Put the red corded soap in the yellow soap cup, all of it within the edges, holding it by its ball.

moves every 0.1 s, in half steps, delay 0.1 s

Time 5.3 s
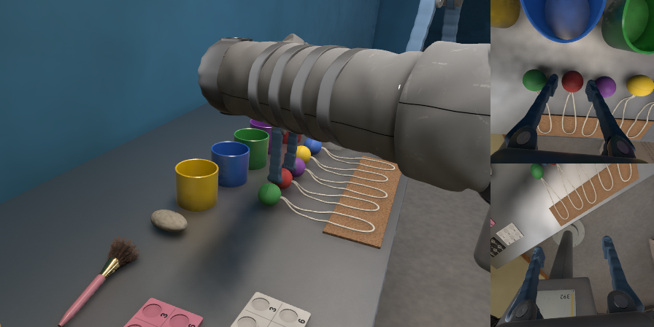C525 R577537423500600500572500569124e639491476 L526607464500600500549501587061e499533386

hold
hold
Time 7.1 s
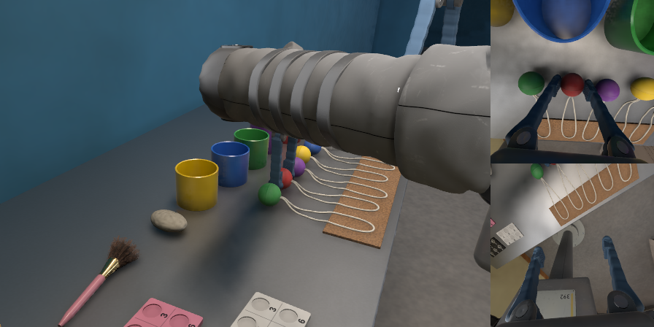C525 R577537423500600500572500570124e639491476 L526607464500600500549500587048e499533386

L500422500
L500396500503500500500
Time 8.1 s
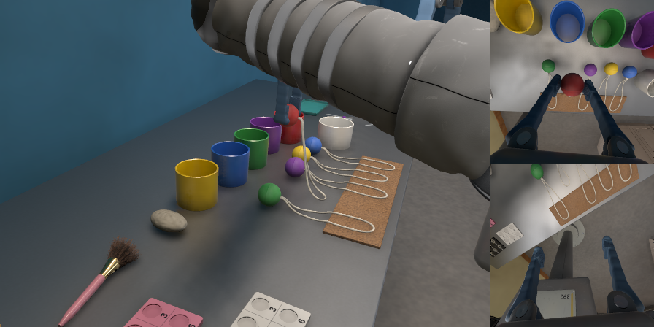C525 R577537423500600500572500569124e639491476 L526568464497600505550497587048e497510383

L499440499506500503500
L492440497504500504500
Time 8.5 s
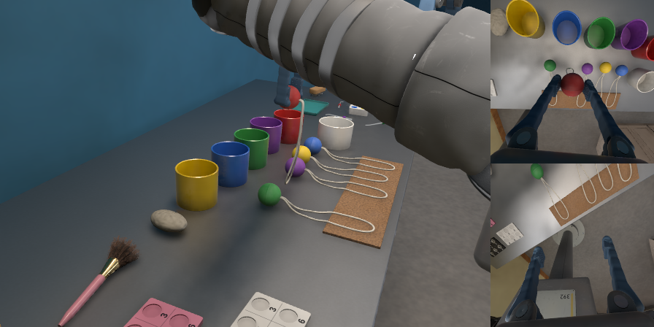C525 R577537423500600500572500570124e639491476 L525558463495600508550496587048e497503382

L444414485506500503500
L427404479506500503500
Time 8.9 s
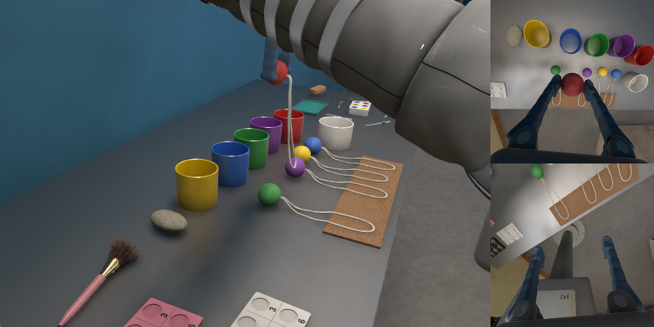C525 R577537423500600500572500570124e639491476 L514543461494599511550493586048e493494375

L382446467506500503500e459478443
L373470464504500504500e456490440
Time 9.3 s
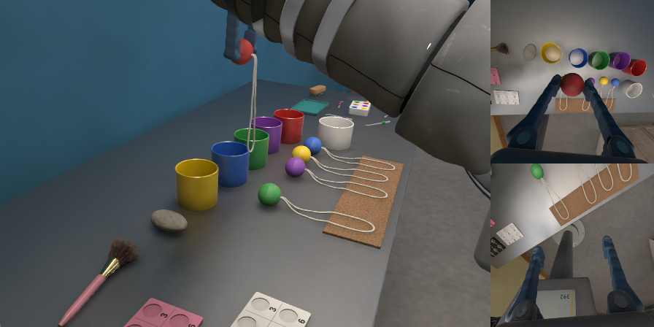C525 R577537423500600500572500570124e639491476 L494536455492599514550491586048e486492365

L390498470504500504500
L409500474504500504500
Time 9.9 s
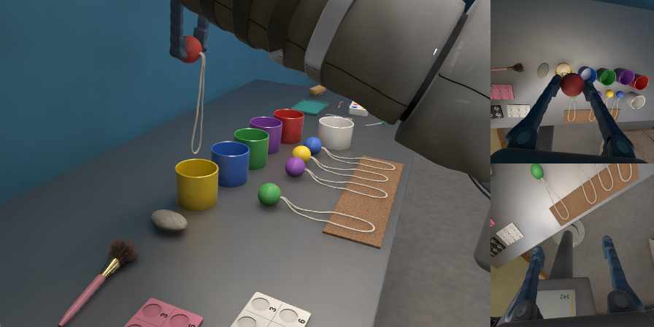C525 R577537423500600500572500569124e639491476 L473536449490598517550490586048e480493357

L487500496
hold
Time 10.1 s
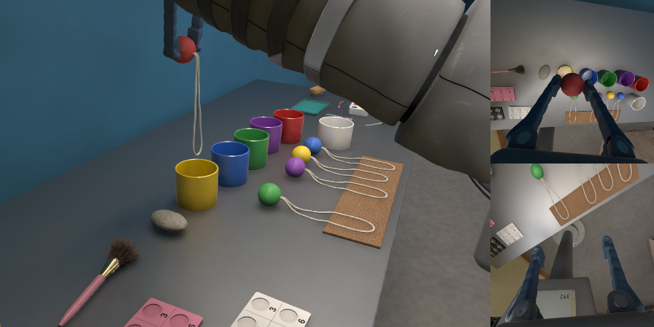C525 R577537423500600500572500570124e639491476 L472536448490598517550490586048e480493356

hold
hold
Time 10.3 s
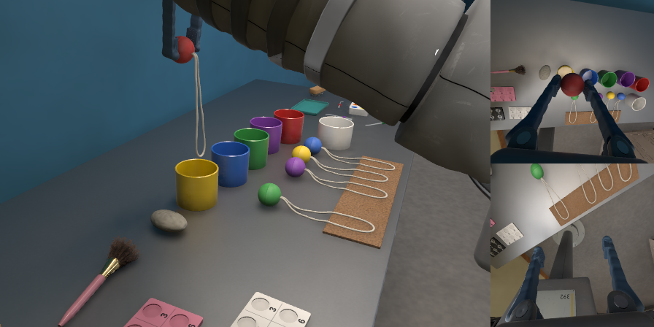C525 R577537423500600500572500569124e639491476 L472536448489598517550490586048e480493356

hold
hold
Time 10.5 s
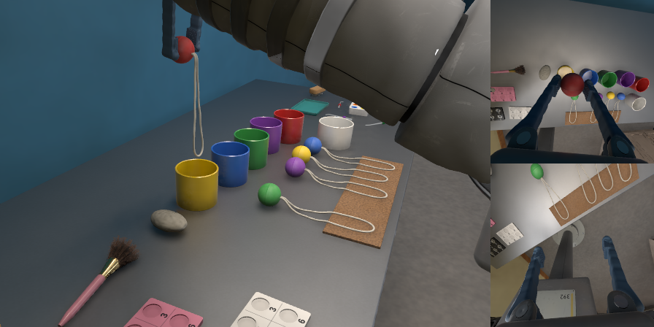C525 R577537423500600500572500570124e639491476 L472536448489598517550490586048e480493356

hold
hold
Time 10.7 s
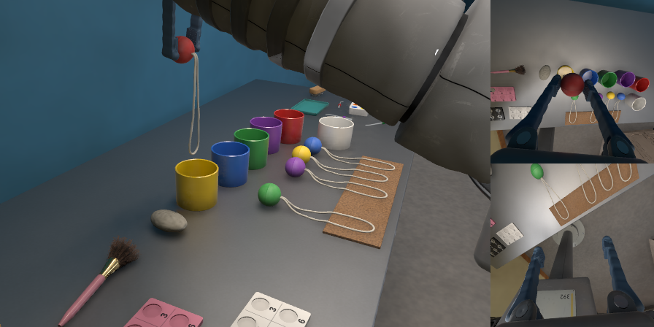C525 R577537423500600500572500570124e639491476 L472536448489598517550490586048e480493356

hold
hold
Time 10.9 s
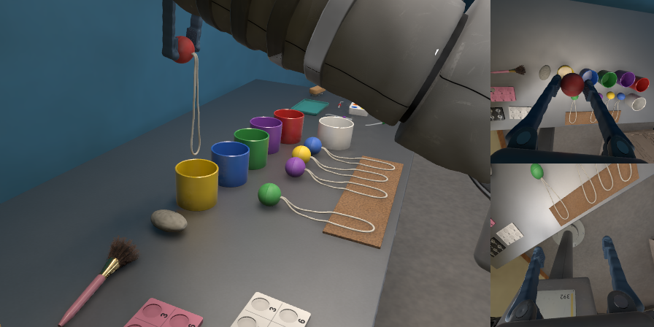C525 R577537423500600500572500570124e639491476 L472536448489598517550490586048e480493356

hold
hold
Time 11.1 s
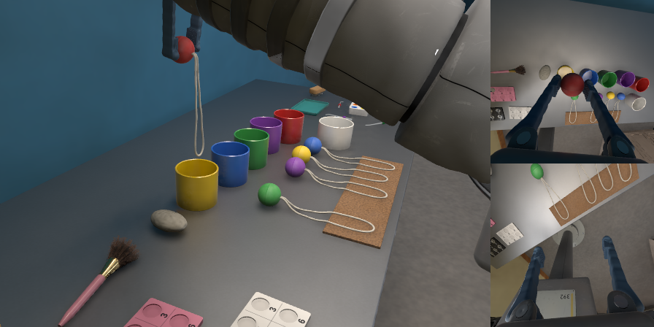C525 R577537423500600500572500570124e639491476 L472536448489598517550490586048e480493356

hold
hold
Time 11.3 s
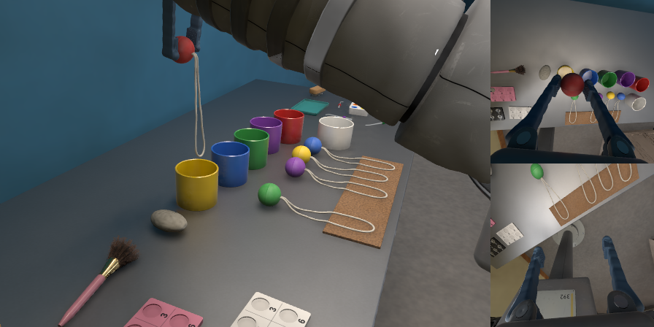C525 R577537423500600500572500570124e639491476 L472536448489598517550490586048e480493356

hold
hold
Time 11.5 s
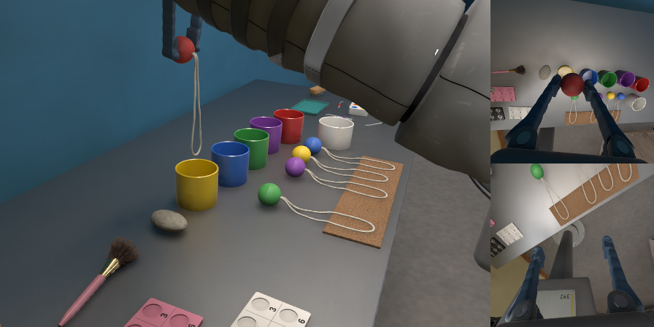C525 R577537423500600500572500570124e639491476 L472536448489598517550490586048e480493356

hold
hold
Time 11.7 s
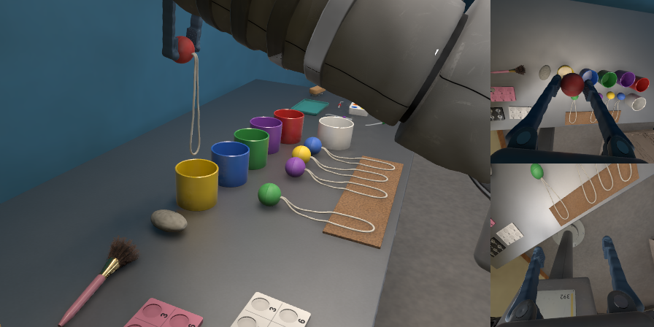C525 R577537423500600500572500570124e639491476 L472536448489598517550490586048e480493356

hold
hold
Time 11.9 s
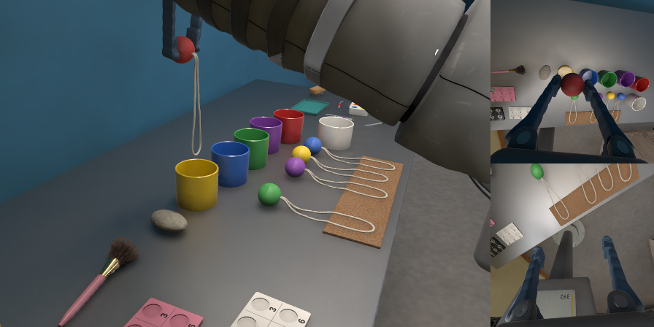C525 R577537423500600500572500570124e639491476 L472536448489598517550490586048e480493356

hold
L500502500
L500510500
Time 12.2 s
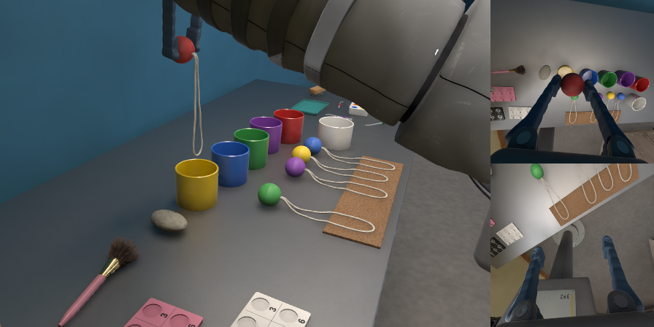C525 R577537423500600500572500570124e639491476 L472536448489598517550490586048e480493356

L500522500
L500546500
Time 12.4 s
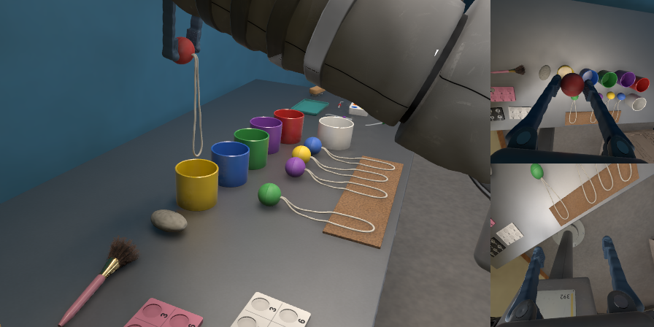C525 R577537423500600500572500570124e639491476 L472537448489598517550490586048e480494356

L500570500
L501594499
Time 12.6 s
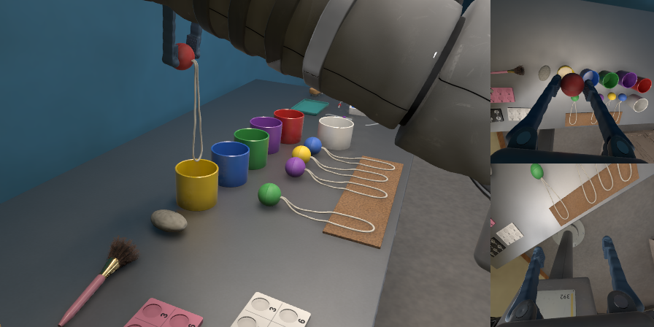C525 R577537423500600500572500570124e639491476 L472540448489598517550490586048e479495356

L503606500e476570490
L507610499
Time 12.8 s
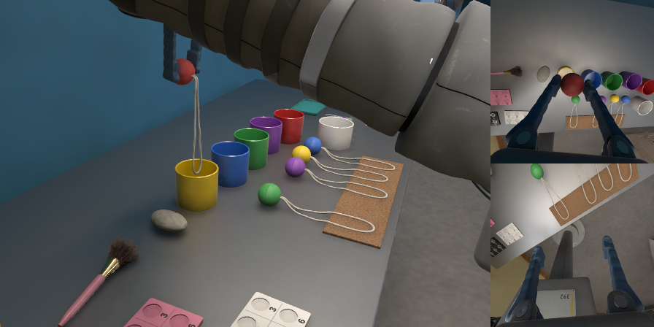C525 R577537423500600500572500570124e639491476 L472551448489598517550490586048e477501355

L511610497501500499500
L518608496
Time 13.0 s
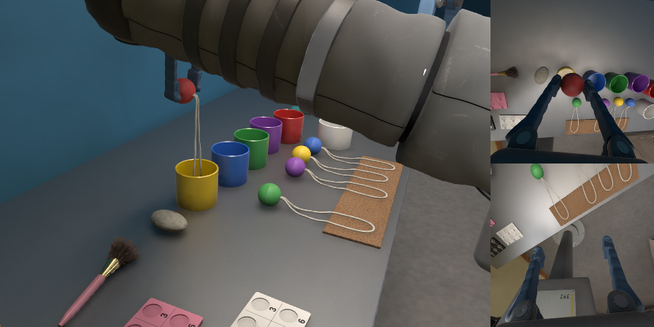C525 R577537423500600500572500570124e639491476 L472558448489598517550490586048e476505355

L524604493
L526602492
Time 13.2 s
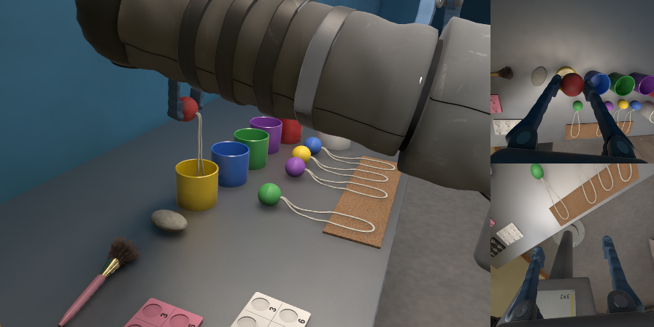C525 R577537423500600500572500570124e639491476 L474569448490598518550490586048e474512354

L526600492
L521596493
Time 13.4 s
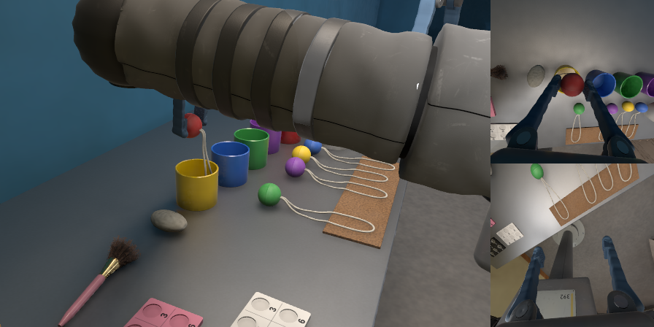C525 R577537423500600500572500570124e639491476 L476575447490598518550490586048e473515353

L516588496
L509570497
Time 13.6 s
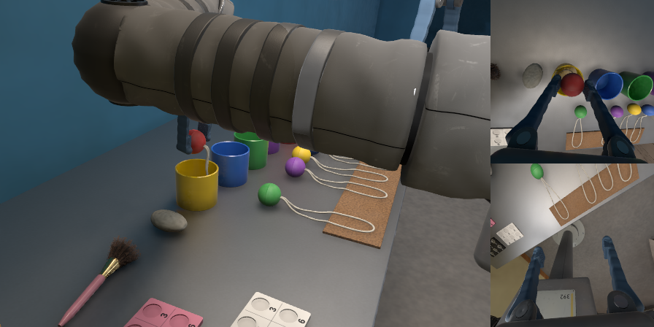C525 R577537423500600500572500569124e639491476 L478585447490598518550490586048e473521353

L504550499
hold
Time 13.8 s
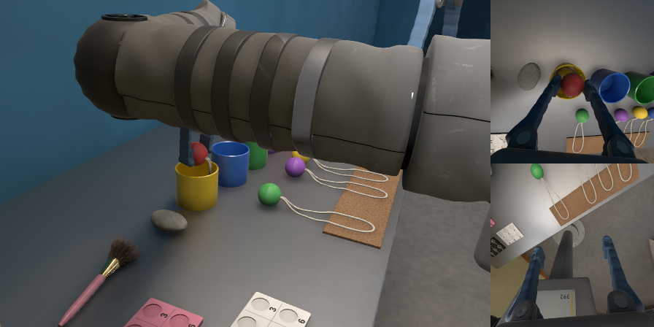C525 R577537423500600500572500569124e639491476 L479590447490598518550490586048e473524353

L500512500
hold
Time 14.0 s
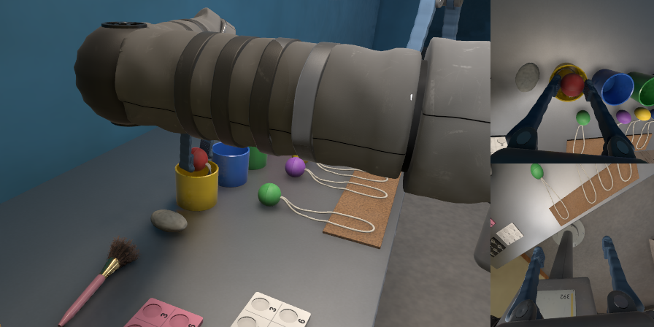C525 R577537423500600500572500570124e639491476 L479591447490598518550490586048e473525353

hold
hold
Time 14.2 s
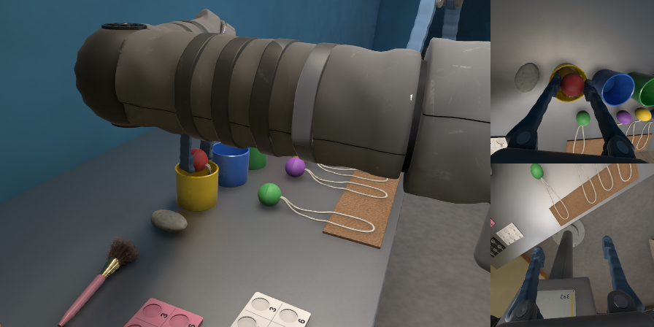C525 R577537423500600500572500570124e639491476 L479591447490598518550490586048e473525353

L500498500
hold
L500498500500500500510
L500500500500500500508
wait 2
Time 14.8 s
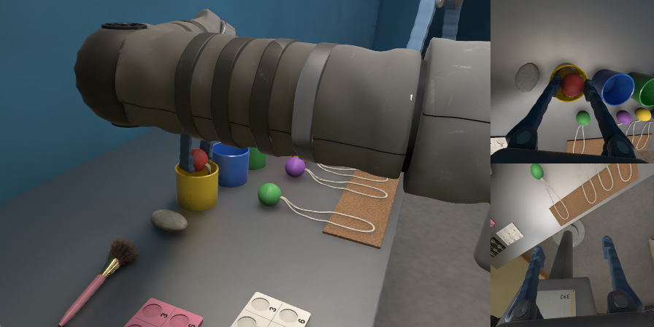C525 R577537423500600500572500570124e639491476 L479591447490598518550490586048e473525353

hold
hold
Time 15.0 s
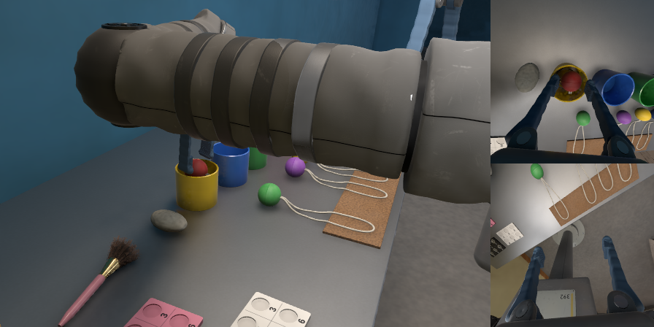C525 R577537423500600500572500570124e639491476 L479591447490598518550490586056e473525353

L500498500
L500490500
